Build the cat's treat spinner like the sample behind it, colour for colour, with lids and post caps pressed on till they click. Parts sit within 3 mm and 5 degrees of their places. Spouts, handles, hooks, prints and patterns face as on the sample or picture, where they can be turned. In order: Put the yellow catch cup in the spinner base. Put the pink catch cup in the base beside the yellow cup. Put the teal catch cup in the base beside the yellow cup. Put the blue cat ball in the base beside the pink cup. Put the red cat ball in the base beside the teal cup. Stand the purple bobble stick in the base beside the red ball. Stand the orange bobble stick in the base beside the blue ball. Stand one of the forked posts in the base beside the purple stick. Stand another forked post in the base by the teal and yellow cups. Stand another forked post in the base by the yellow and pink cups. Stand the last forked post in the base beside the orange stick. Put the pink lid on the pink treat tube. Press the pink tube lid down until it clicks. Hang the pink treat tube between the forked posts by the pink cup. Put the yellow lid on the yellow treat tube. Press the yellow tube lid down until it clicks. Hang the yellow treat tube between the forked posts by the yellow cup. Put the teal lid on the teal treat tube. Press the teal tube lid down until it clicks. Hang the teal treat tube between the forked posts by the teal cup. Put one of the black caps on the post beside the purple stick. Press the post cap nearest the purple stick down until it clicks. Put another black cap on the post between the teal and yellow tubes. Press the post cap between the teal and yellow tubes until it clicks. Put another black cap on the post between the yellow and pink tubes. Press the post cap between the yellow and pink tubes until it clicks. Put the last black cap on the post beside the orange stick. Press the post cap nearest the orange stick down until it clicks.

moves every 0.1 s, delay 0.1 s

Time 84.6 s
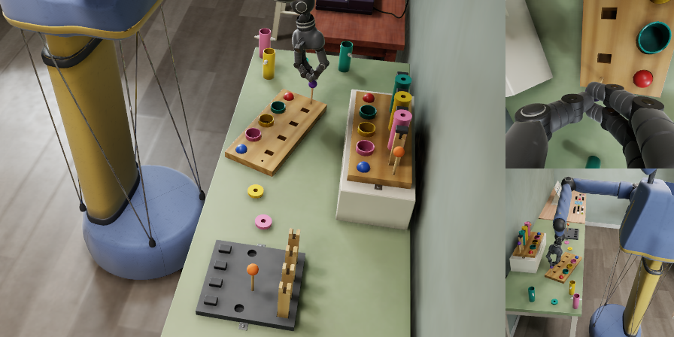C545 R555800670519598489416522550000t500494675i515505677m485505677e521666586

Rt500507497m500495498
Rt500508496i500496498m500494497
Ri500495498
Rt500502499i500499500m500498499
Rt500499500i500502501m500501500
hold
R499498501i500502501
R499492499t500493501i500508501m500507501
R498486494t500482501i500518501m500517501
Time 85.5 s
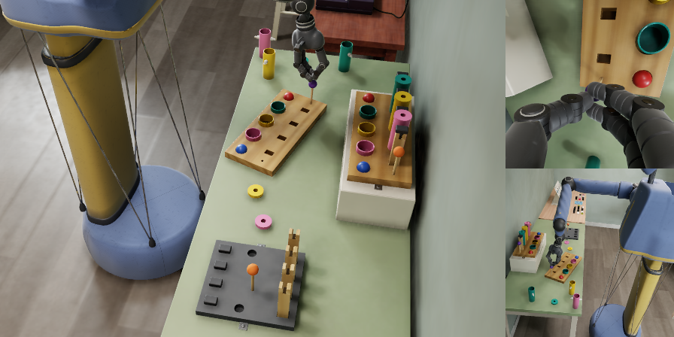C545 R555800670519598489416522550000t500493675i515506677m485506677e521666586

R494484482t500481501i500521501m500521501e494486481
R490485468500499501500t500481500i500517500m500518500
R488488454500498502500t500489500i500510500m500511500
R486492447501497502500
R485494444501497502500e475492446
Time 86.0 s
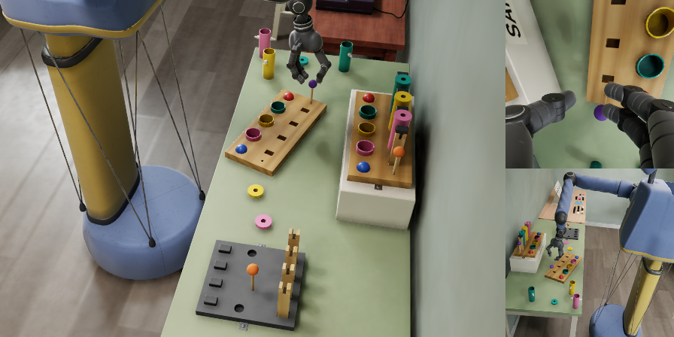C545 R550793651518598491415520548037t500469676i515529678m485529678e513659567

R485496444500497502500e472491447
R486498446500497502500e470493449
R485498446500497502500
R485497445500497502500
R485498444500497502500
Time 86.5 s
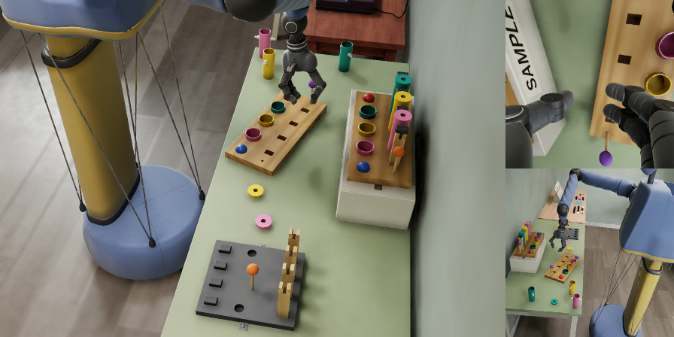C545 R543792625516598492412518544038t500469677i515530678m485530678e501655545

R485499445500497502500e461498454
R486498445501497502500e458495455
R485498445501497502500e457495458
R485498445500498502500e457497462
R485498446500497502500e458498466
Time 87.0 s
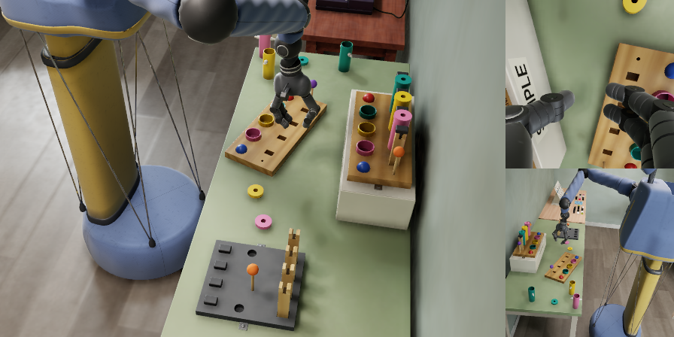C545 R535791593513599495409514539038t500469676i515530678m485530678e476652517

R485498445500497502500
R486496445500497502500
R485499445500497502500e456499472
R486498445500497502500
R486497445500497502500e452509474
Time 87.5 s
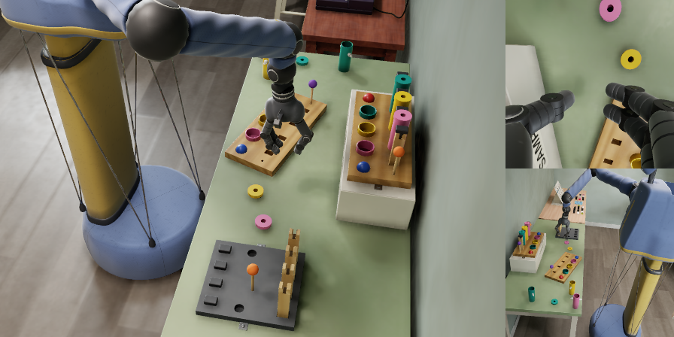C545 R528791566510599496406511534038t500469676i515530678m485530678e457651504

R485498446500497502500e452516476
R485498445500498502500e454511479
R485497445500498502500e461503484
R485497445500497502500e464500487
R485498445500497502500e467500489
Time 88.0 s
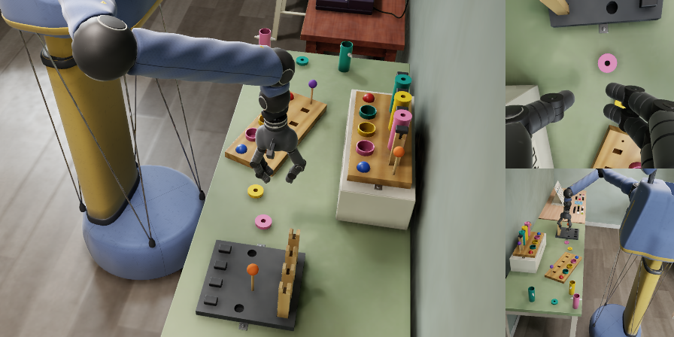C545 R520790537506600498405506529038t500469677i515530678m485530678e433655493

R486498445500497502500e470501491
R486496444500497501500e470504492
R485498445500497501500e469514492
R485498446500497502500
R485498445500497502500
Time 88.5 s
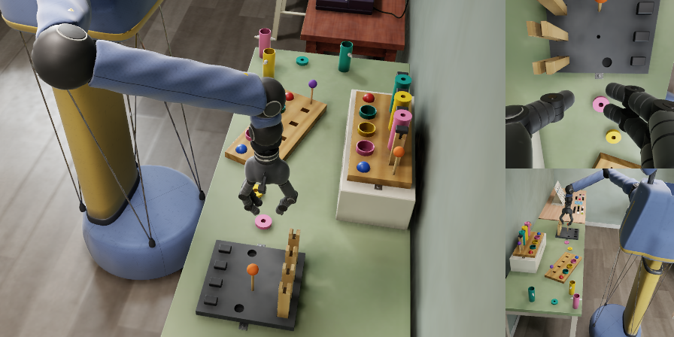C545 R511790504503600500403503523038t500469676i515530678m485530678e413657487

R486500445500497502500
R485503447499498502500
R487505454499498501500e495501499
R490508463
R493509476
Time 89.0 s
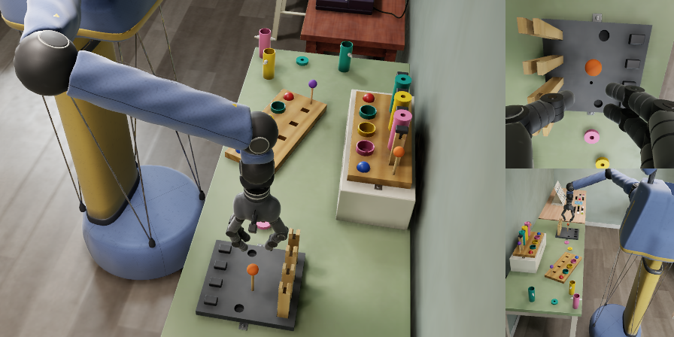C545 R505793478501600501402500519038t500469677i515530678m485530678e407658486

R496510488
R498505497
hold
hold
hold
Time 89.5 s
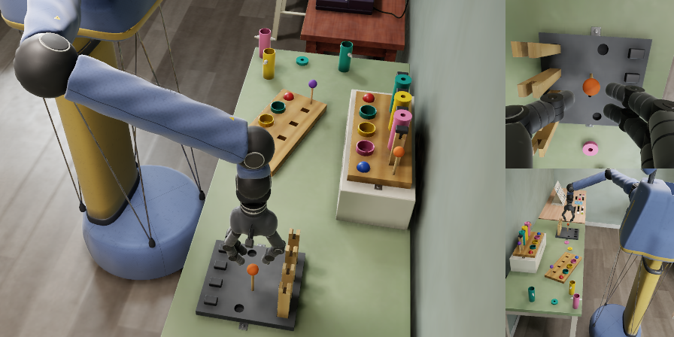C545 R504796475500600500402500519038t500469676i515530678m485530678e407660486

R500498501
hold
R500503501
R499510501
R499517501
R499523501
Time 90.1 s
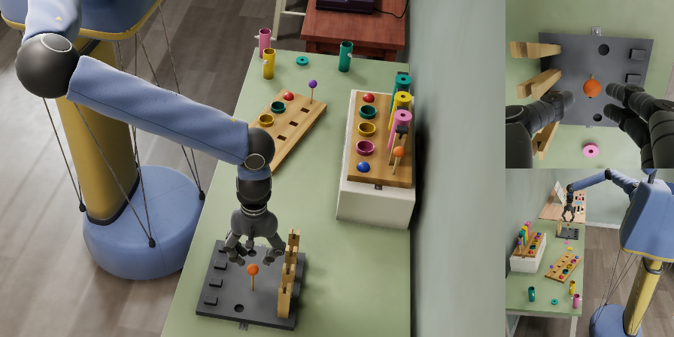C545 R504799475500600500402500519038t500469677i515530678m485530678e409661486

R500521501
R499516502
R500507502
hold
R499498501
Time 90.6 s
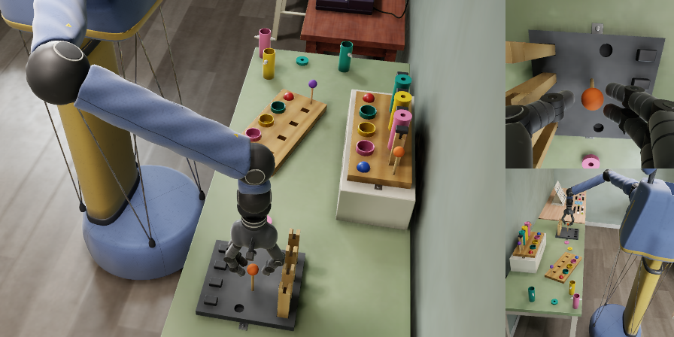C545 R504808475500600500402500519038t500469676i515530678m485530678e411664487

hold
Rt500501500i500499500m500499500
Rt500509500i500491500m500491500
Rt500512500i500488500m500488500
Rt500508500i500493500m500493500
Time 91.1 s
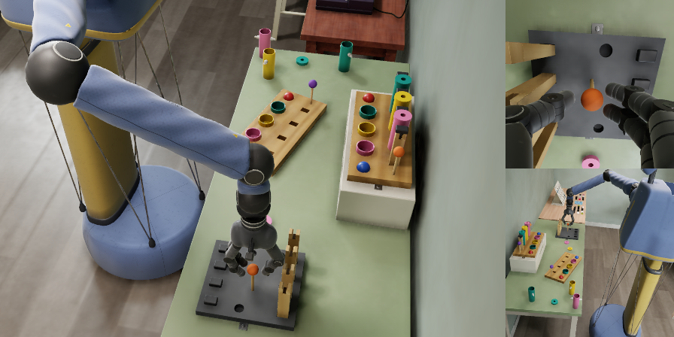C545 R504808475500600500402500519035t500470677i515528678m485528678e411664487

Rt500506499i500495499m500495499
Rt500512494i500491496m500491496
Rt500520491i500485494m500485494
R499495502i500485494m500485494
R499491502t500519492i500485495m500484495
